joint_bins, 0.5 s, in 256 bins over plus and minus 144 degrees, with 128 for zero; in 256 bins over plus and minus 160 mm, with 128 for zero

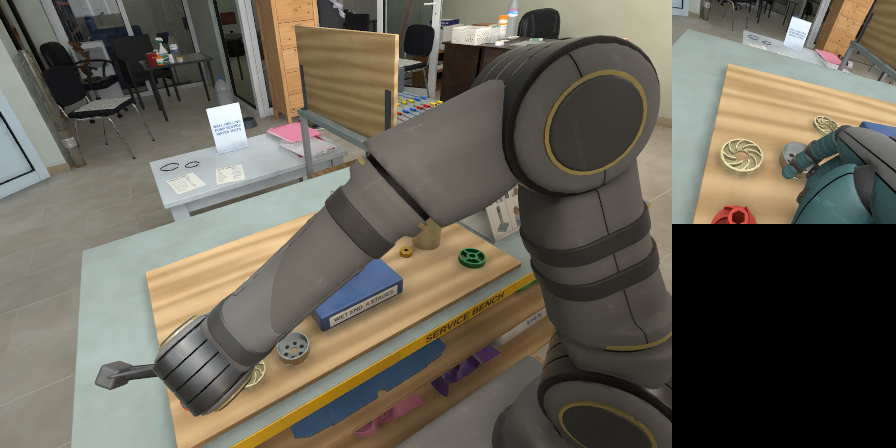R joints -25 18 41 116 -71 53 148, 362 342 857, 20 37 -91, 87 -49 0, 44, tips 13 1 105, 12 77 105, 6 37 62. Torso joints 429. Base. Camera 7 295 1273, 74 -37 -56, -49 -87 -7

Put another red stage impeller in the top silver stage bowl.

125 134 126 126 122 128 133 76 128 138 128 128 115 128 128 128 128 128 128 128 128
